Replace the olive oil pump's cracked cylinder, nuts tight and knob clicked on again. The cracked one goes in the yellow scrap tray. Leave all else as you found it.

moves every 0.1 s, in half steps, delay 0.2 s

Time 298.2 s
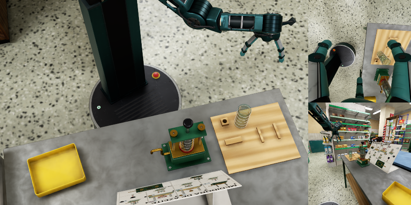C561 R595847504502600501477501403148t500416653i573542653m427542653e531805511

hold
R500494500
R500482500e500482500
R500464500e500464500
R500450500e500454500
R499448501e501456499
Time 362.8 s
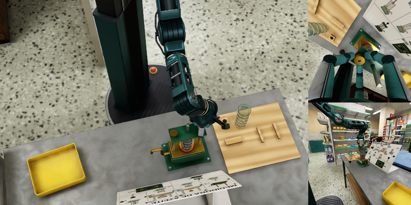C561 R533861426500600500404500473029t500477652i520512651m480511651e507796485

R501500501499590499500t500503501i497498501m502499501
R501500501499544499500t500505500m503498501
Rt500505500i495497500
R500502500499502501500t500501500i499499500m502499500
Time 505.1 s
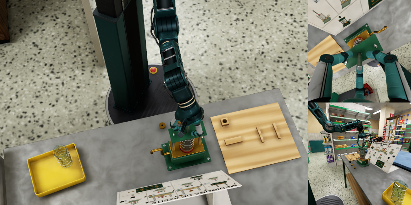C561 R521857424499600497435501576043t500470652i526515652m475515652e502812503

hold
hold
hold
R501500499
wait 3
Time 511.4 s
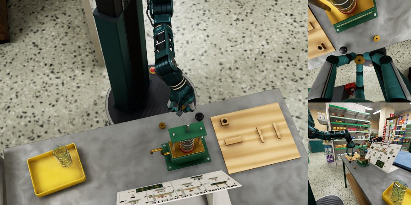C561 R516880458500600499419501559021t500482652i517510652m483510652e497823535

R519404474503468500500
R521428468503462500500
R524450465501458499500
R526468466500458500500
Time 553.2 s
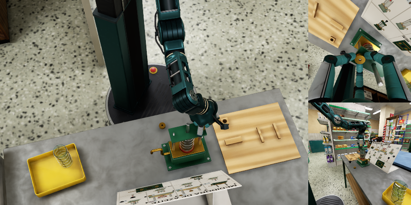C561 R533861427500600499412500452025t500480651i519511651m482510652e508792481

Rt500508497i488493495m512493494
R500498503500498500500t500511495i485491493m516491492
R500498500501506501500t500507497i489494495m512493494
R500498500501538501500
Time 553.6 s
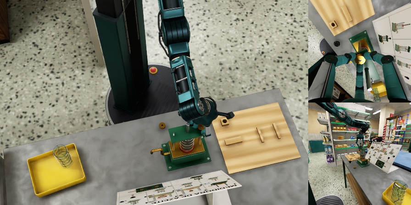C561 R533861427500600499433500426022t500481651i517510651m483510651e510786477

R500498500500572500500
R499498501499596499500
R499498501499608499500t500507497i489494495m512493494
R499498501500614500500t500509496i487493494m514492493
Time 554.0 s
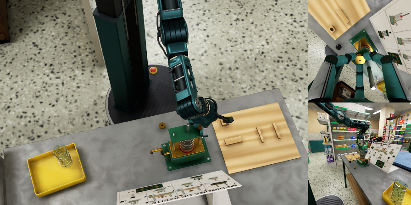C561 R533861426499600500416499445022t500481651i517510651m484509651e508792481

R499498501500616500500t500510495i486492492m515491492
R500498503499586499500t500505498i493496497m507496497
Rt500499500i501500500m499500500
R499500504499480501500m499501500
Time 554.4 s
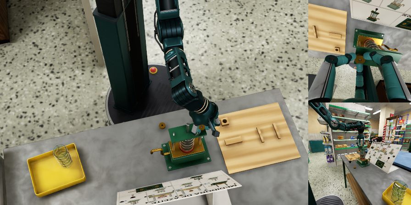C561 R533861426499600501402499522022t500481651i517510651m484509651e505806495

R497500503500428503500t500499500
R497500500501398501500
R500500497500388500500
R501500499501390499500
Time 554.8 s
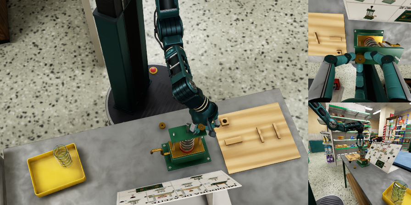C561 R533861427499600500400499506025t500479651i519511652m483510651e505803491

R503500500501396499500
R501498501500414500500t500498501i502501501m501499501
R501496501500452500500t500502500i496498499m504498499
Rt500508497i489494495m512493494
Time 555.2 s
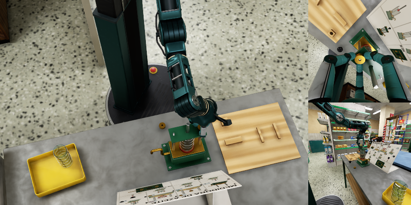C561 R533861427500600500424500435026t500479651i519511651m482510652e509788478

R500500500500498500500t500514493i481489490m518490489
R500500500500510500500t500511494
R501498501500544500500
R501498501500578500500t500510496m516491491
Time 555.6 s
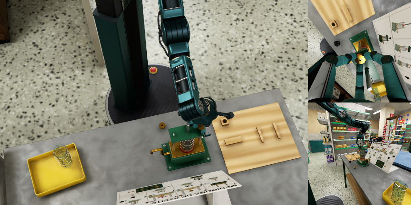C561 R533861427500600500433500425022t500482651i518510651m484510651e510785476

R501498501500600500500i484491491
R500498500500610500500
R500498500500614500500
R499498501499612499500
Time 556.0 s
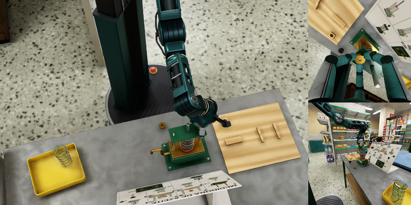C561 R533861427499600500406500465022t500482651i517510651m484509651e507797485

R501498501499578499500
R500498503499534499500
hold
hold
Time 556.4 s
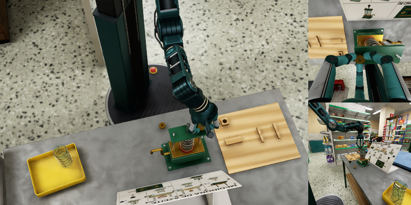C561 R533861427500600500407500536022t500482651i518510651m484509651e505808498

hold
hold
hold
R497496503501500501500
hold
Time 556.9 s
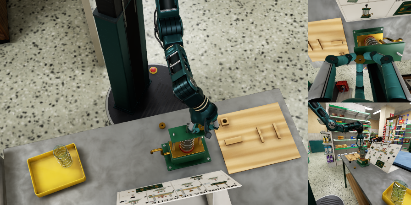C561 R533861427500600500408501539022t500482651i518510651m484509651e505808499

hold
hold
Rt500506497i490494495m509495495
R497496503500490500500t500501499i498499499m502499499
R497498503500452500500t500499500i501500500m499500500
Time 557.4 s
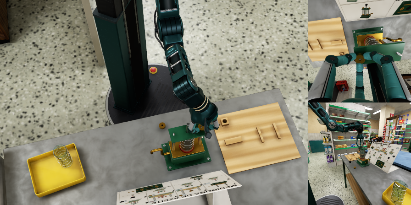C561 R533861427500600500408500539022t500481651i518510651m484509651e505808499

R497498503500412500500
R499498501500392500500
R500498500500388500500
R500500500500392500500
